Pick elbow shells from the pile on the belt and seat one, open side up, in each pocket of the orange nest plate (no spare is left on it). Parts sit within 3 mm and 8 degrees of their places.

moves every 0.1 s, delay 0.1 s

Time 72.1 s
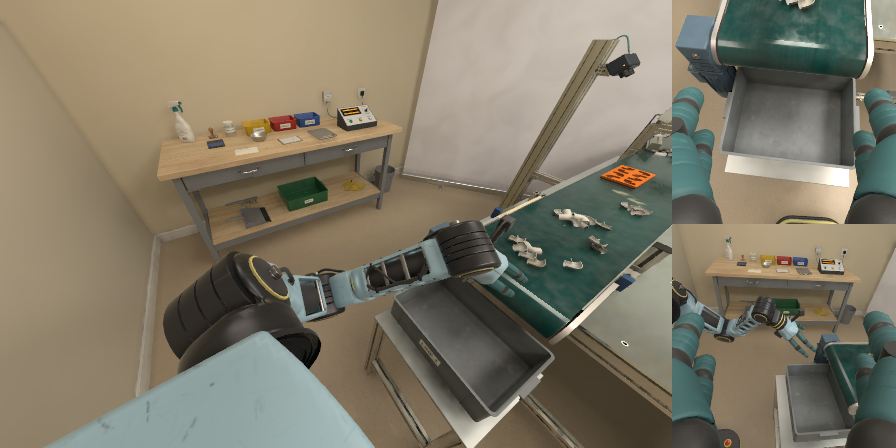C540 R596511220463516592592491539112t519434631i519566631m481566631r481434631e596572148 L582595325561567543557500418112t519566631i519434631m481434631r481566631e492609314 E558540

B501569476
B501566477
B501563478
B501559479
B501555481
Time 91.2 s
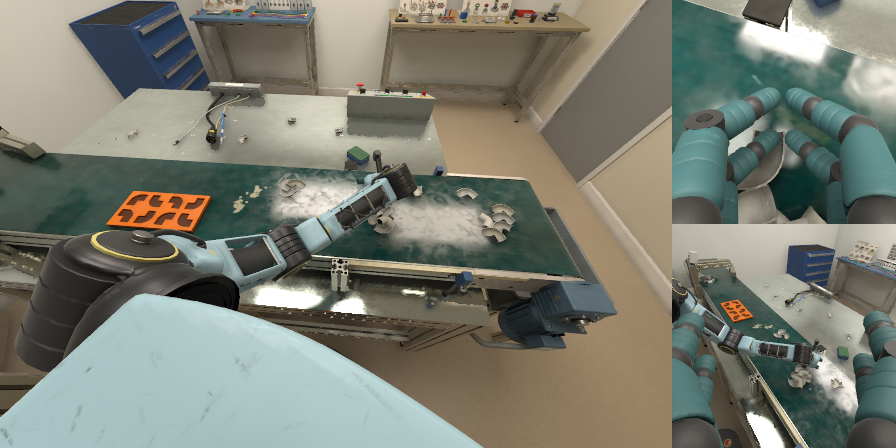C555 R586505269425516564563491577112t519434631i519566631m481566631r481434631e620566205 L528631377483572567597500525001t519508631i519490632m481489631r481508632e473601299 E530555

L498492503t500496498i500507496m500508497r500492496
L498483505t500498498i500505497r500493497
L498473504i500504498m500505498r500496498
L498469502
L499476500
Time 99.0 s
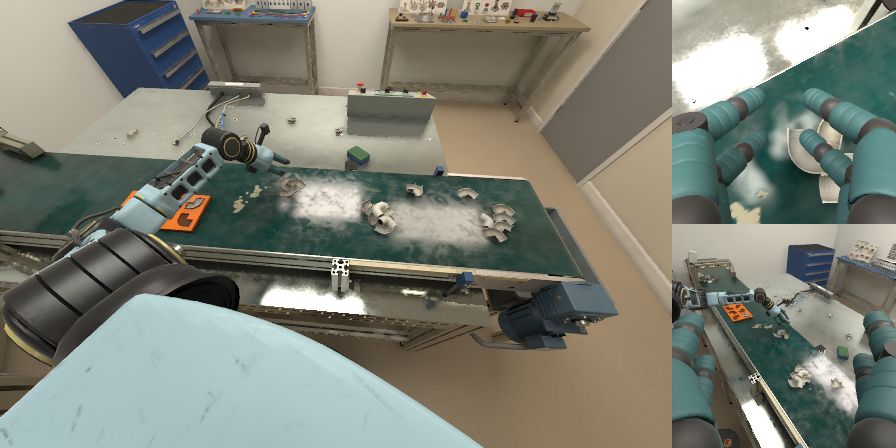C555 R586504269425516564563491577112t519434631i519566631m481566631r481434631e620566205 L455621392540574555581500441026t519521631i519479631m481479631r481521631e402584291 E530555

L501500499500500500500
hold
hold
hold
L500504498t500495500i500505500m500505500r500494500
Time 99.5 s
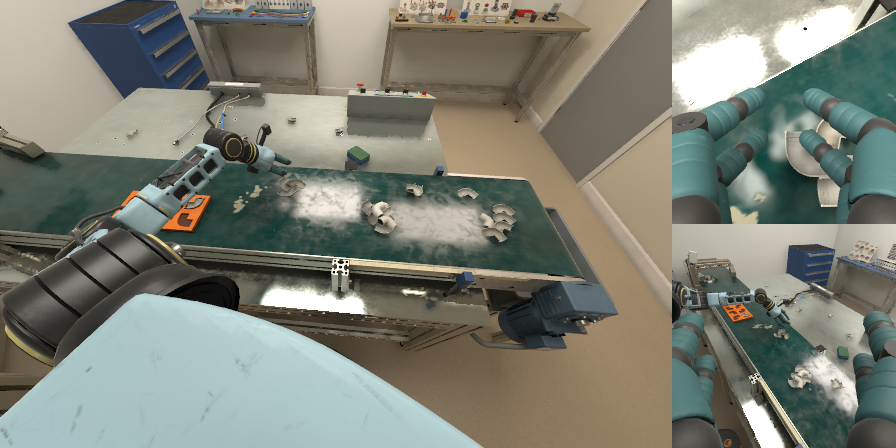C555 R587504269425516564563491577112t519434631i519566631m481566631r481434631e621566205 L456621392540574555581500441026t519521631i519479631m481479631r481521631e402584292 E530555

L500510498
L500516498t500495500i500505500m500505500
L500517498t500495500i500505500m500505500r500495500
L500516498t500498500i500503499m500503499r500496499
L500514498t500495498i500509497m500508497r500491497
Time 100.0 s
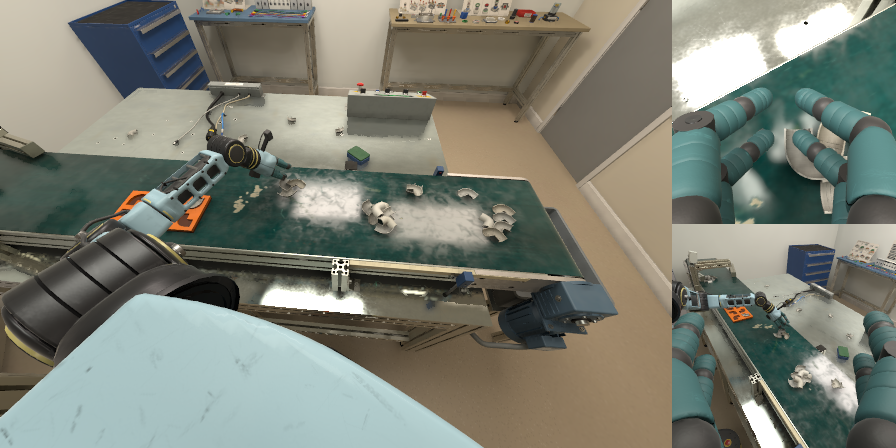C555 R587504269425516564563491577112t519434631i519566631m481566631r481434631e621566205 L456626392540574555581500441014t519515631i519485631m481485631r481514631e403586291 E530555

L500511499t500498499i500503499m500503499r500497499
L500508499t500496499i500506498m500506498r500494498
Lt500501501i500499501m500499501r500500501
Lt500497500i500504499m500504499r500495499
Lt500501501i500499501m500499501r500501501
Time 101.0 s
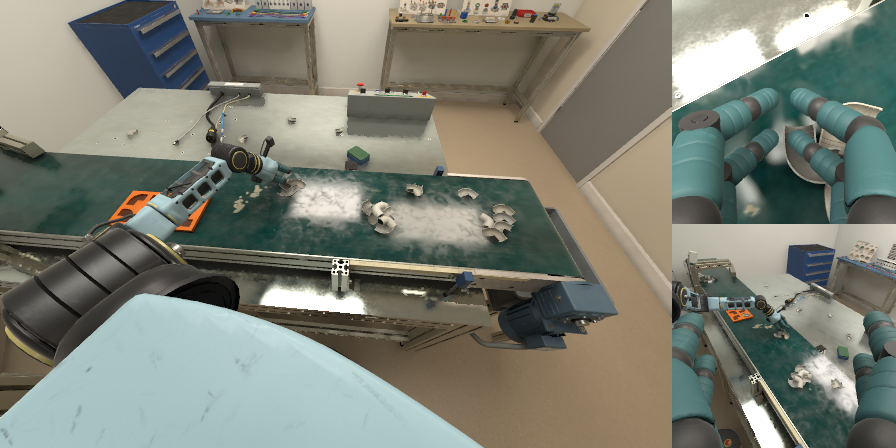C555 R587504269425516564563491577112t519434631i519566631m481566631r481434631e621566205 L456631392540574555581500441007t519512631i519489631m481488631r481511631e404587291 E530555

Lt500495500m500506500
Lt500495500i500505500m500506500r500495500
L499499500t500499499i500502499m500502499r500498499
L499490500t500497498i500507497m500507496r500493497e497494503
L498478499t500494496i500511494m500511493r500489494e493489503
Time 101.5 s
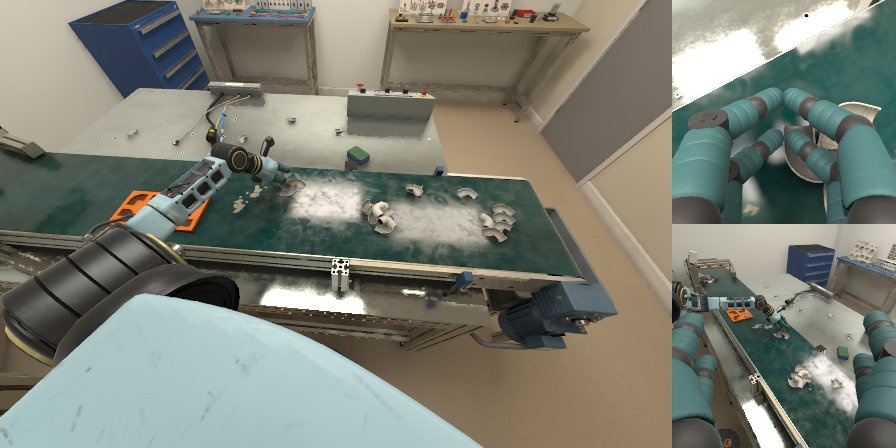C555 R587504269425516564563491577112t519434631i519566631m481566631r481434631e620566205 L456630392540574555581500441000t519507631i519492631m481492632r481509632e404587291 E530555

L490463493500497500500t500493497i500512494m500513494r500487494e486485496
L478454485500493500500t500498499i500503498m500504498r500496498e482486485
L459458475500489500500t500499500m500503499e481495468
L442469465500486500500i500503499
L430483459500485500500i500503499
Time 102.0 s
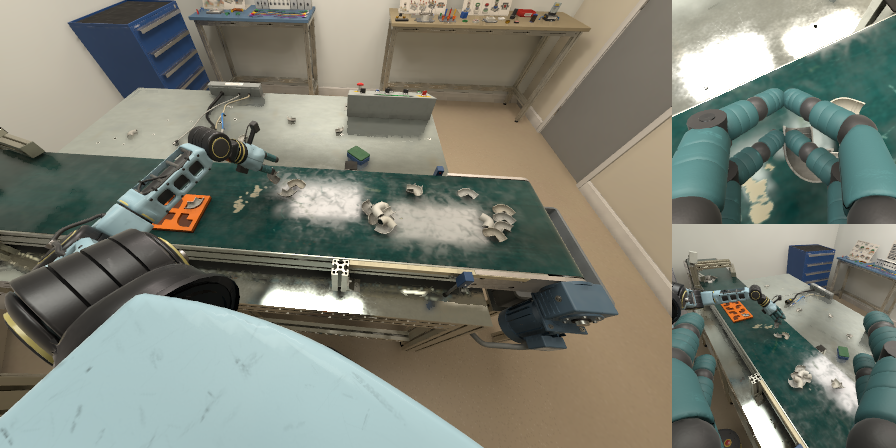C555 R586504269424516564563491577112t519434631i519566631m481566631r481434631e620566205 L447616386535573558585500448000t519506630i519493630m481494630r481508631e398583286 E530555

L424492457500484500500
L422499456499484501500
L421502455499484501500t500498499e503508442
L422505455499484501500e505504445
L423508455500484501500e508502449
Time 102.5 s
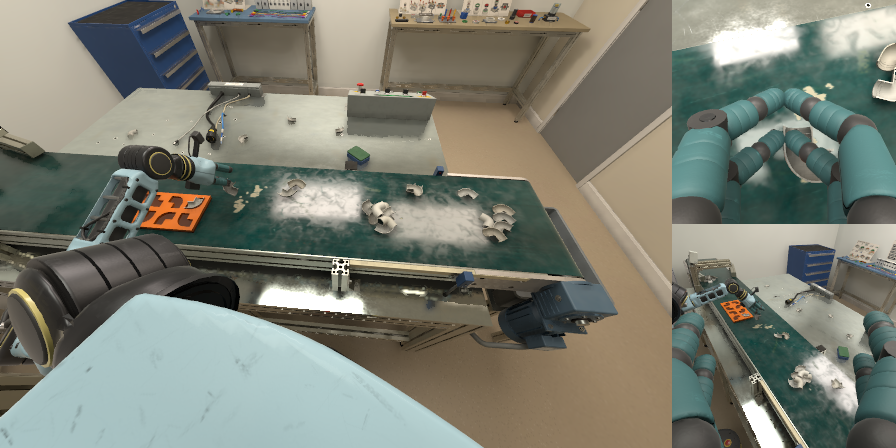C555 R587504269424516564563491577112t519434631i519566631m481566631r481434631e621566205 L419613371524573564594499466000t519506631i519493630m481494631r481508631e397589261 E530555

L426512457500485501500
L432514460499486501500
L445513467499489501500
L459511475499491500500
L475507484500494500500
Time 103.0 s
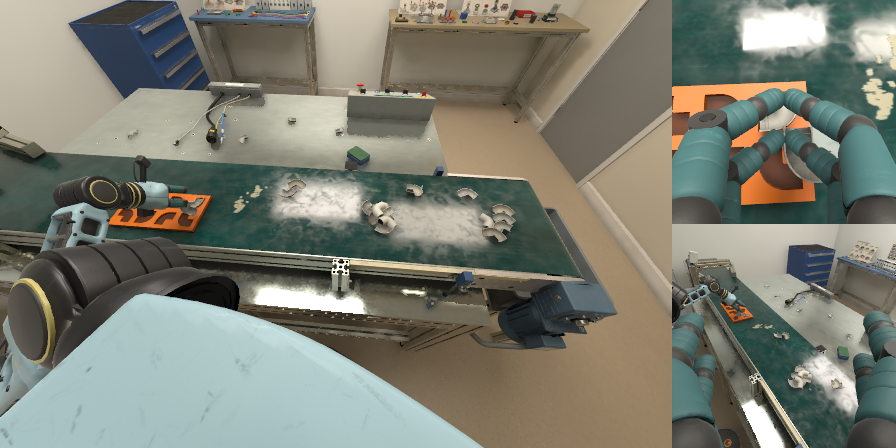C555 R587505269424516564563491577112t519434631i519566631m481566631r481434631e621566205 L388618353509574567599500487000t519506630i519493630m481494631r481508631e401590244 E530555

L487504492
hold
hold
hold
hold
L500503499
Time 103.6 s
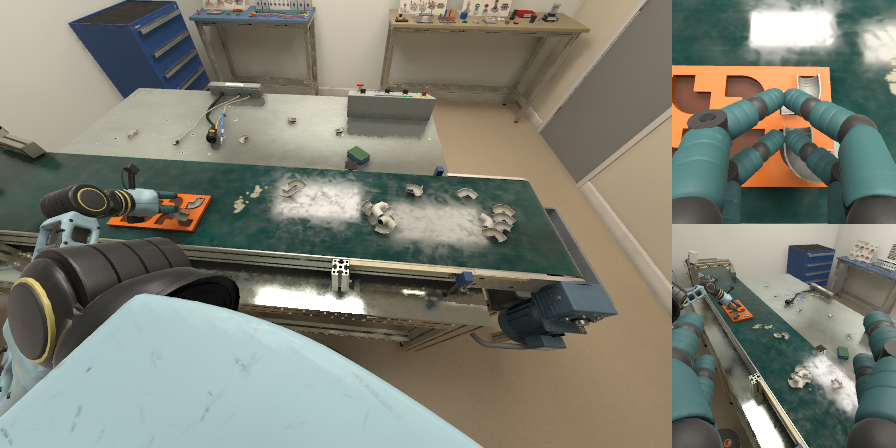C555 R587505269425516564563491577112t519434631i519566631m481566631r481434631e621566205 L383619351506574567600500491000t519506630i519493630m481494631r481508631e402591241 E530555

L500507499
L500512499
L500514499
L500514499
L500513499
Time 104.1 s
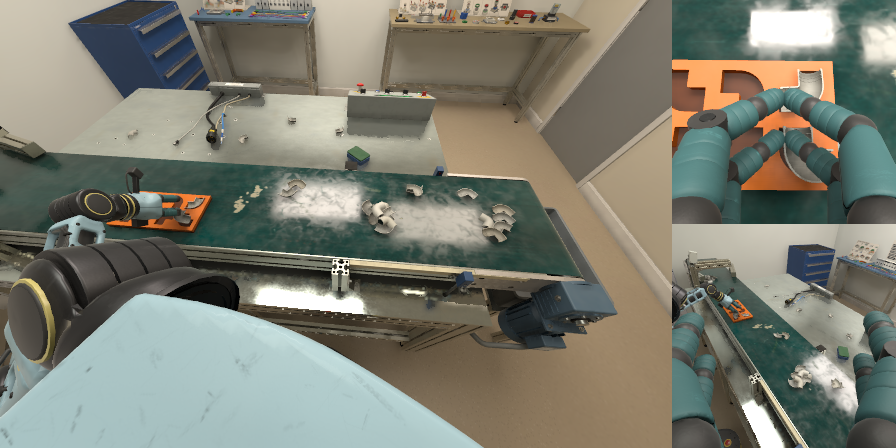C555 R587505269425516564563491577112t519434631i519566631m481566631r481434631e621566205 L383623351506573568600500491000t519506630i519493630m481494631r481508631e403592241 E530555

L500510499
L500508499
hold
hold
hold
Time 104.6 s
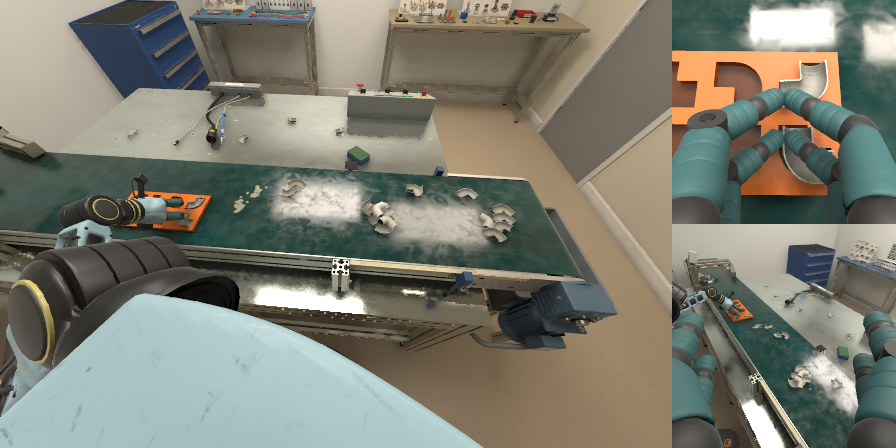C555 R587505269425516564563491577112t519434631i519566631m481566631r481434631e621566205 L383627351506573568600500491000t519506630i519493630m481493631r481508631e404593241 E530555

hold
hold
L500497499t500502500i500499499m500500499r500500499
L501487499t500509500i500492500m500492500r500508500
L504476501500499500500t500514501i500487501m500487501r500513501
L518466506500496500500i500487501m500487501r500512501
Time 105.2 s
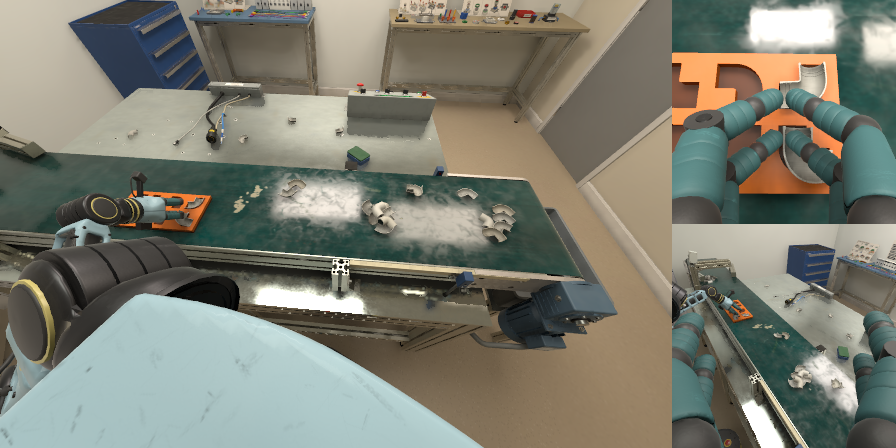C555 R587505269425516564563491577112t519434631i519566631m481566631r481434631e621566205 L384625351506574567600500491005t519511630i519490630m481490631r481511630e404593241 E530555

L535463513501494500500m500491500e494496507
L554470522501491500500t500503500
L567481529501490500500
L575491533501490500500
L578496533502490500500
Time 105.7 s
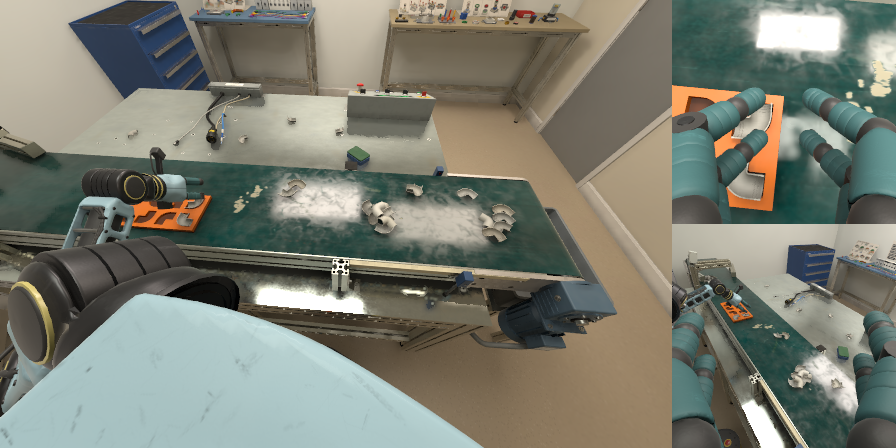C555 R587505269425516564563491577112t519434631i519566631m481566631r481434631e621566205 L402614359499573568600500502026t519521631i519479631m481479631r481521631e402592246 E530555

L580498530502490500500e506513551
L581499526502490500500
L581501524502490500500
L580503525502490500500
L579508526501490499500
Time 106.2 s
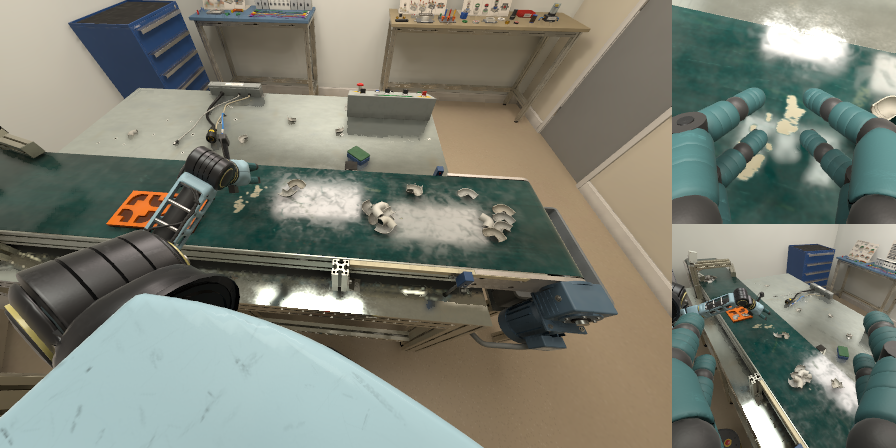C555 R587505269425516564563491577112t519434631i519566631m481566631r481434631e621566205 L433613370489572568599501515026t519521631i519479631m481479631r481521631e406598268 E530555

L578512527501490499500
L574515526501491500500e555511552
L567515524501492500500e557509542
L554513518501494500500e549506530
L540511513501496499500e538504519
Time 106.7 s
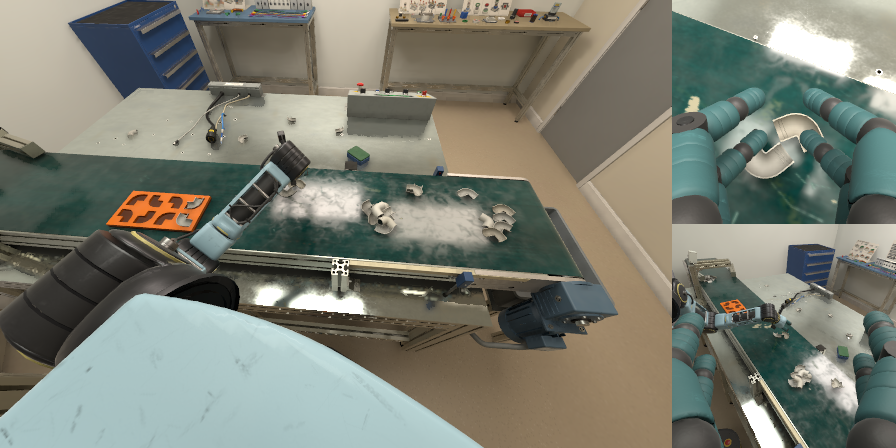C555 R586505269425516564563491577112t519434631i519566631m481566631r481434631e620566205 L466619382477571567595501532026t519521631i519479631m481479631r481521631e425603292 E530555

L524507507
hold
hold
hold
hold
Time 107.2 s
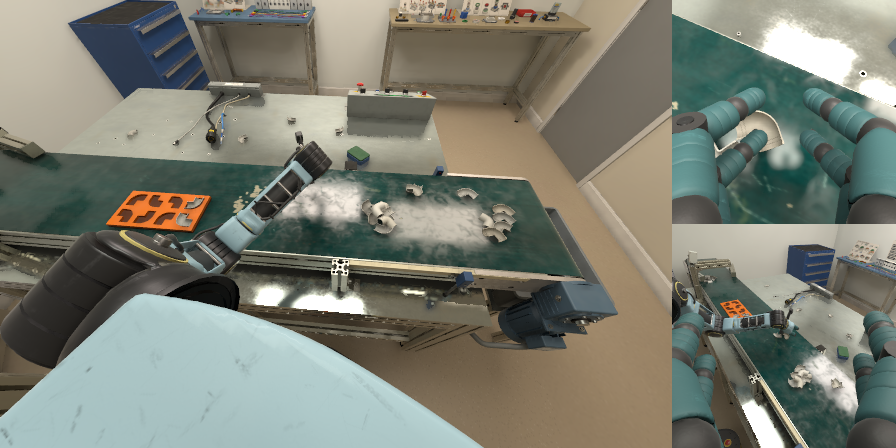C555 R586504269425516564563491577112t519434631i519566631m481566631r481434631e620566205 L474621385475571567594500534026t519521631i519479631m481479631r481521631e435604297 E530555

hold
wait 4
L497500500500495500500
L496500502500489500500
L495499504501482500500e529503505
L495499505501478500500e540505503
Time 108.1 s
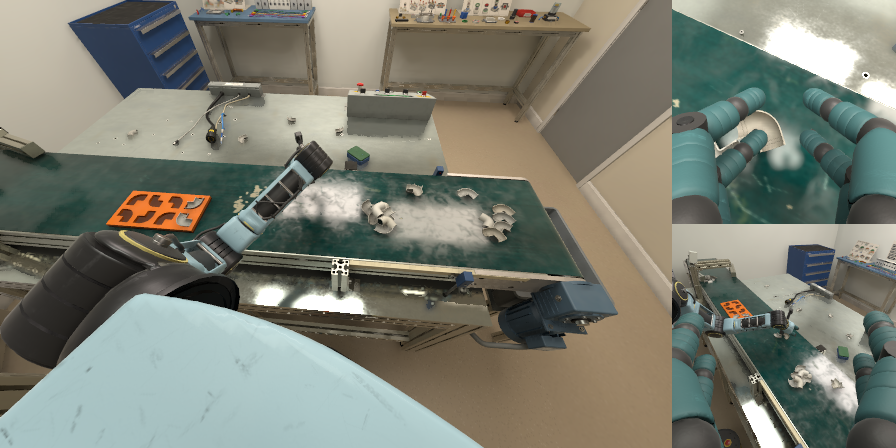C555 R586504269425516564563491577112t519434631i519566631m481566631r481434631e620566205 L474621385473571565592500538026t519521631i519479631m481479631r481521631e437604297 E530555

L495499504501479500500e543505501
L496500502500482501500e538503501
L497500500500488501500e525501500
hold
hold
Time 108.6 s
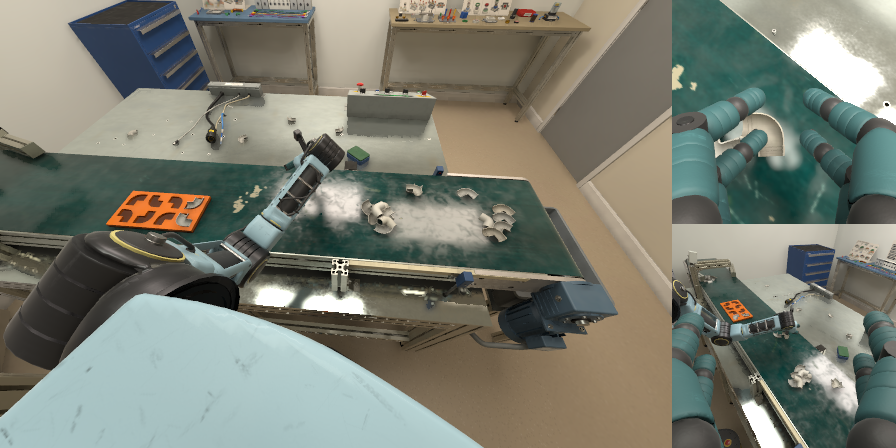C555 R586505269425516564563491577112t519434631i519566631m481566631r481434631e620566205 L472621387456570556579500562026t519521631i519479631m481479631r481521631e451606298 E530555

hold
hold
hold
L499505500t500495500i500505500m500504500r500494500
L499510500e506504495
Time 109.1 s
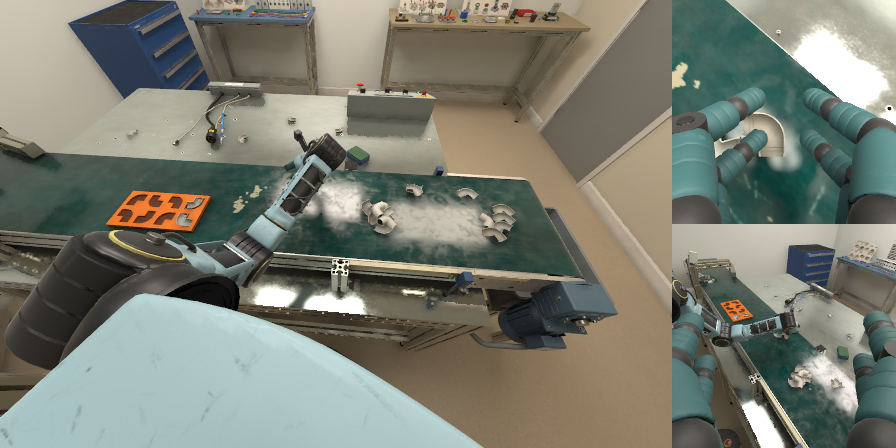C555 R586505269425516564563491577112t519434631i519566631m481566631r481434631e620566205 L471621387455570555578500563026t519521631i519479631m481479631r481521631e452606298 E530555

L499515500500500499500t500495500i500505500m500504500e509506491
L499517500t500495500i500505500m500504500r500495500e508506491
L499516499t500496500i500505500m500504500e504504493
L499514499m500504500
L499511499t500497499i500504499m500503499r500496499
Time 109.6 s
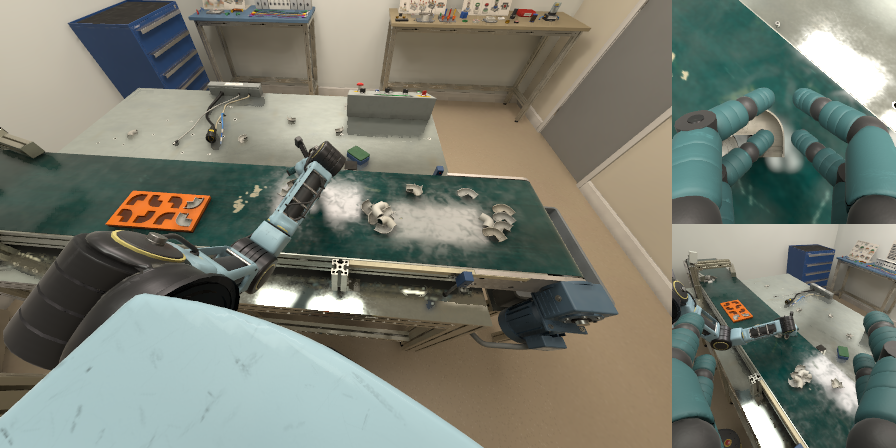C555 R586504269425516564563491577112t519434631i519566631m481566631r481434631e620566205 L471627387455570555577500563011t519513631i519486631m481485631r481514631e454607295 E530555

L499508499t500499500i500501500m500502500r500499500
L499505499
hold
hold
hold
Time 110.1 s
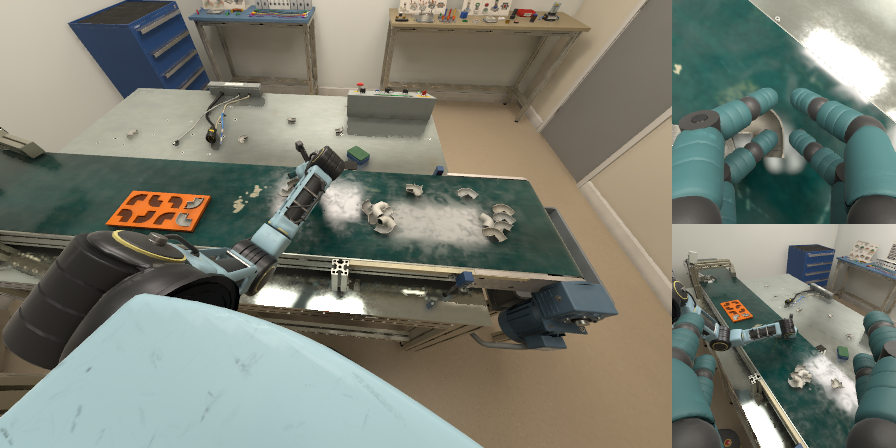C555 R586504269425516564563491577112t519434631i519566631m481566631r481434631e620566205 L471630387455570555577500563008t519512631i519488631m481488631r481512631e454608294 E530555

Lt500495500i500505500m500503501r500495500
Lm500504501
Lt500495500i500505500r500494500
Lt500495500i500505500m500505500r500495500
L499499500t500499499i500501499m500502499r500498499
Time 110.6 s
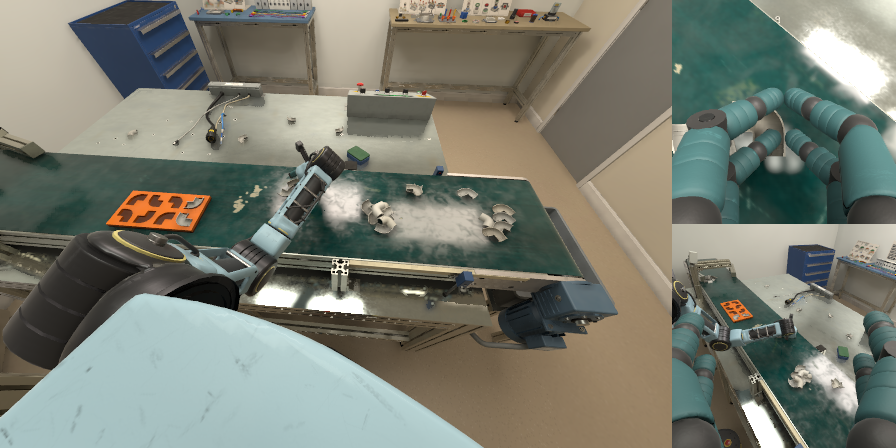C555 R586504269425516564563491577112t519434631i519566631m481566631r481434631e620566205 L471630387455570555578500563000t519507631i519492631m481491632r481508632e454608294 E530555

L499491500t500497498i500506497m500506497r500494497
L498479500t500497498m500506497r500493497
L490465499501497500500t500495498i500508496m500509496r500491496
L478455497500494500500t500498499i500504498m500504498r500496498e512497503
L457459494500490500500e509500499
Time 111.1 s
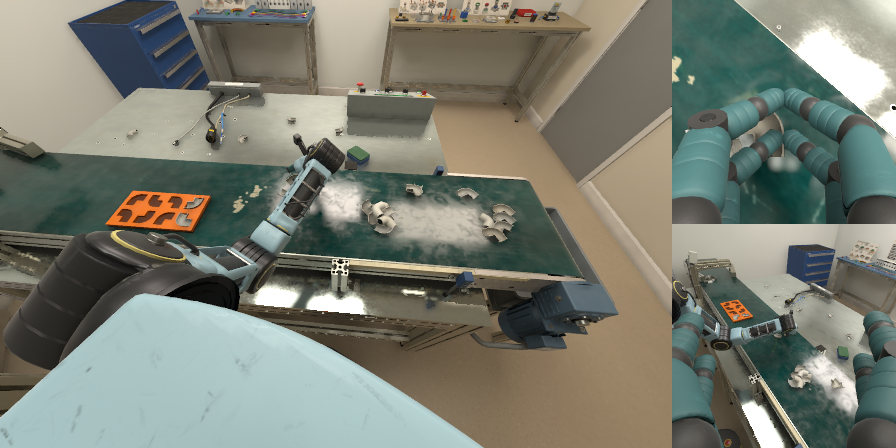C555 R586504269424516564563491577112t519434631i519566631m481566631r481434631e620566205 L470623387455570555577500564000t519506630i519494630m481492631r481506631e455607295 E530555

L438469491500488500500e498502496
L425483490500486501500e482503495
L418492490500485501500e474503495
L416497490500485501500e471502495
L416498489500485501500e471501495
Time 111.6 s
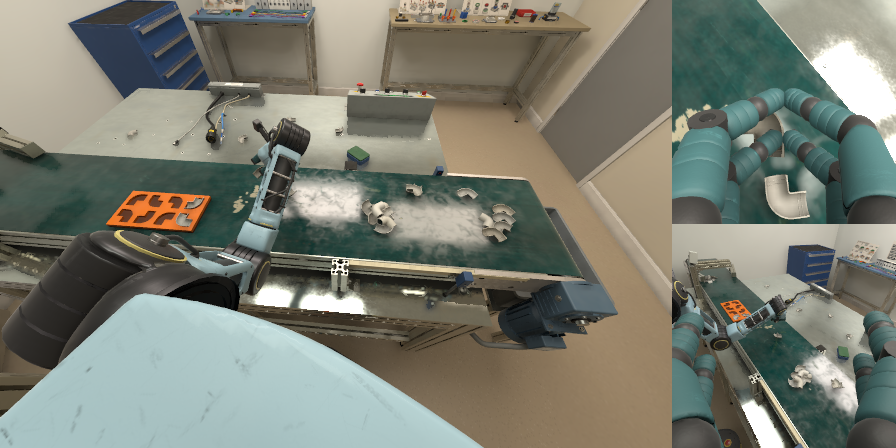C555 R586504269424516564563491577112t519434631i519566631m481566631r481434631e620566205 L443613384446571546564499577000t519506630i519493630m481492631r481506631e452608294 E530555

L417499489500485501500e471499496
L417499488500485501500e472497498
L417499489500486501500e473495499
L417500489500486501500i500503498e473494501
L417501489500486500500e474492503
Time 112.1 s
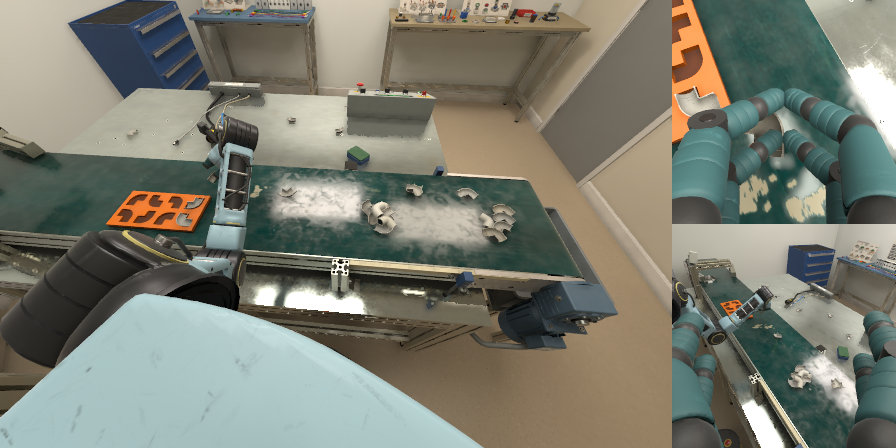C555 R586504269424516564563491577112t519434631i519566631m481566631r481434631e620566205 L409613379438571534547500588000t519506630i519493630m481492631r481506631e440608292 E530555

L417502488500485500500i500503499e474490504
L417503488500485500500e475488506
L418505488500485501500e474486507
L418507488500486501500
L419509488500486501500
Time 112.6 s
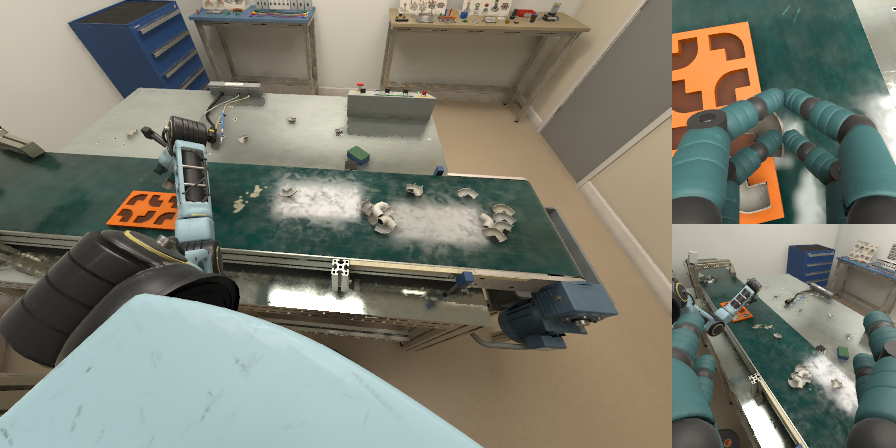C555 R587504269425516564563491577112t519434631i519566631m481566631r481434631e621566205 L378614375433571521530500595000t519506630i519493630m481492631r481506631e429604294 E530555

L424510489501487501500
L432509490501488501500
L447508492501491501500
L461505493501493501500
L477503495
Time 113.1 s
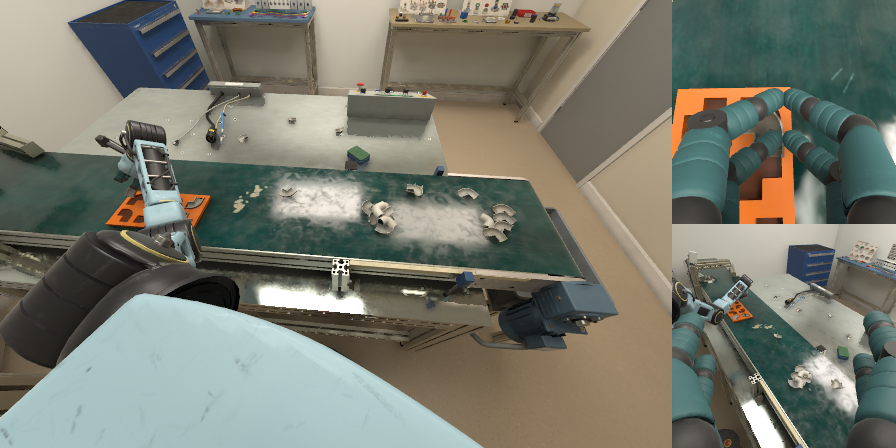C555 R587504269425516564563491577112t519434631i519566631m481566631r481434631e621566205 L348618371430571509512500599000t519506630i519493630m481492631r481506631e420595299 E530555

L488501497
L496500498
L499499498500500500500
hold
hold
L500503499
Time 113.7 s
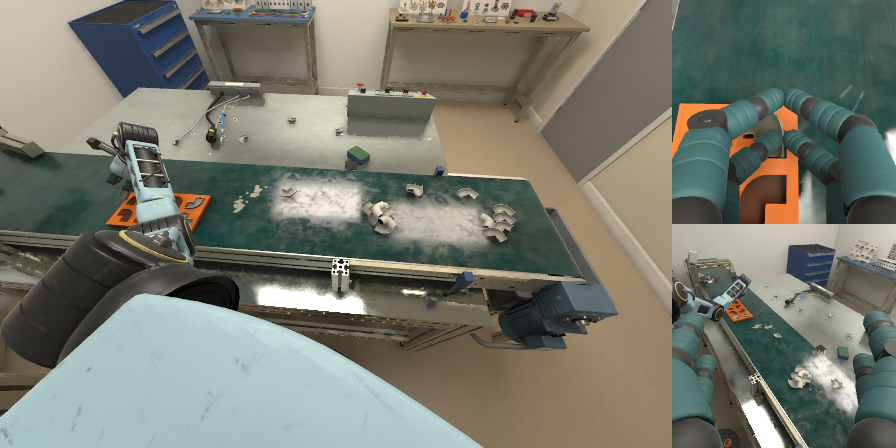C555 R587504269425516564563491577112t519434631i519566631m481566631r481434631e621566205 L341619370429570506509500600000t519506630i519493630m481492631r481506631e418592301 E530555

L500507499500501500500
L500511499
L500513498500502500500
L500513498
L500512498
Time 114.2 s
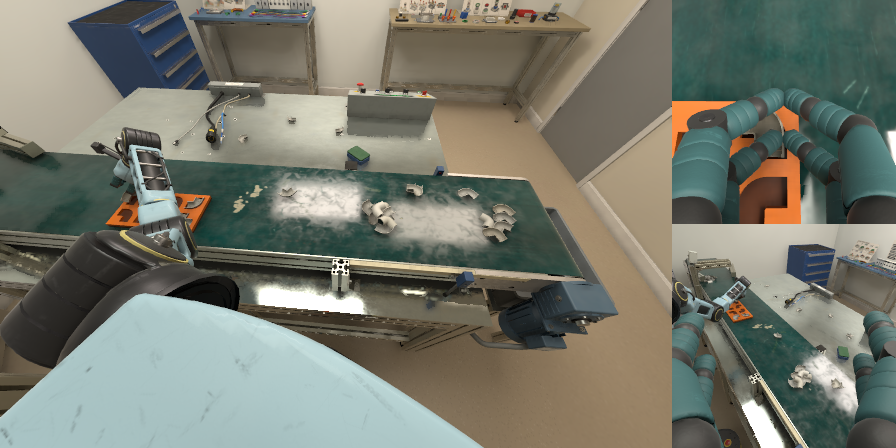C555 R587504269425516564563491577112t519434631i519566631m481566631r481434631e621566205 L341622370429570507510500600000t519506630i519493630m481492631r481506631e418593300 E530555

L500510499
L500507499
L500504499
hold
hold
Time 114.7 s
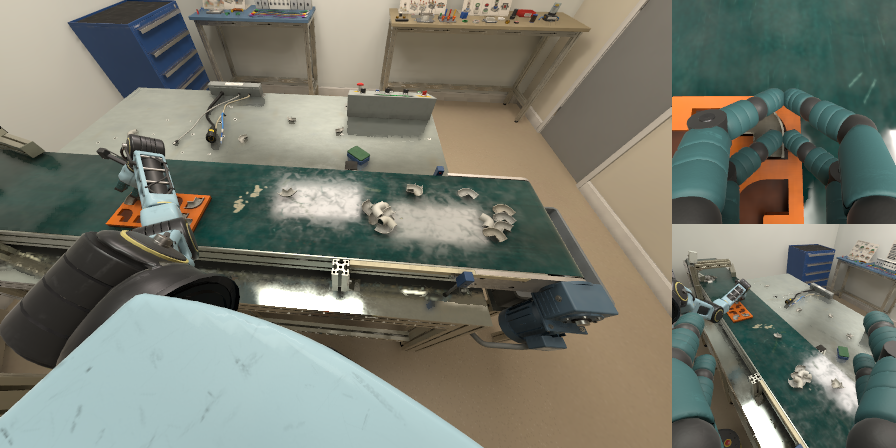C555 R587504269425516564563491577112t519434631i519566631m481566631r481434631e621566205 L341627370429570508511500599000t519506630i519493630m481492631r481506631e418593300 E530555

hold
hold
hold
L501499498
L501498498
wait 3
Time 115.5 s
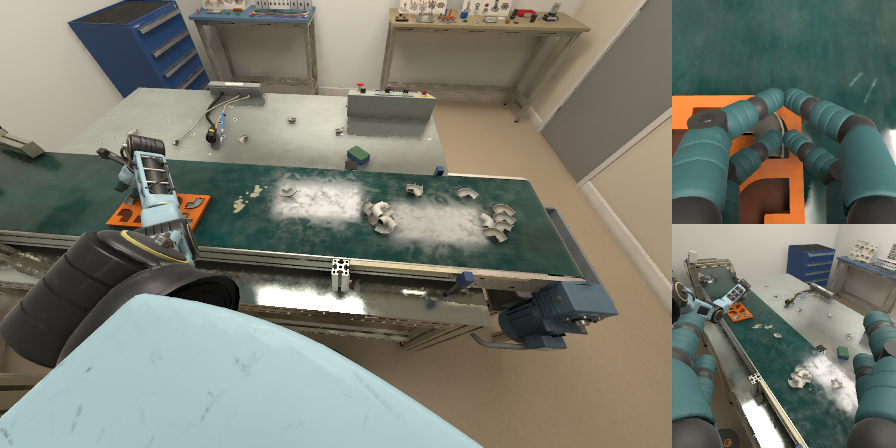C555 R587504269425516564563491577112t519434631i519566631m481566631r481434631e621566205 L342626370429570508511500599000t519506630i519493630m481492631r481506631e418594299 E530555

hold
L500497499t500502500i500500499m500500499r500500499
L500489499t500509500i500492500m500493500r500508500e496498498
L502479499500502500500t500514501i500487501m500488501r500514501e496499497
L510471499500508500500i500487501m500488501r500514501
L521467500500516500500r500509500
